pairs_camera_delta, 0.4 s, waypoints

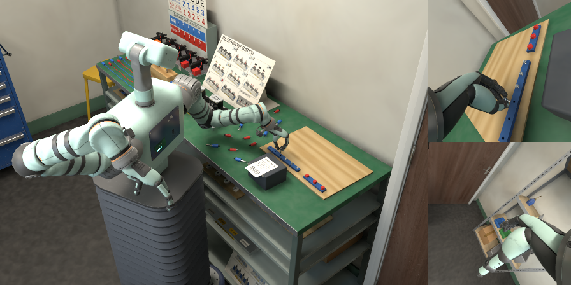R -148 136 1121, 5 79 61, 88 26 -40, 81, tips 13 -10 103, 18 89 104, 3 90 105. L 286 23 1978, 5 80 60, -100 3 3, 4, tips 13 -31 104, 20 -48 105, 6 -46 105. Base. Camera 1284, -4 -80 -60

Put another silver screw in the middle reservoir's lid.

R: position x=+0 y=-1 z=+0 | L: position x=-55 y=-135 z=+56 rotation rx=-0.4 ry=-8.2 rz=-5.9 grip=-2 thumb thumb_x=+0 thumb_y=-1 thumb_z=-1 index index_x=+0 index_y=+1 index_z=+0 middle middle_x=+0 middle_y=+0 middle_z=+0 | base forward=+0 left=+0 turn_left=+0.0
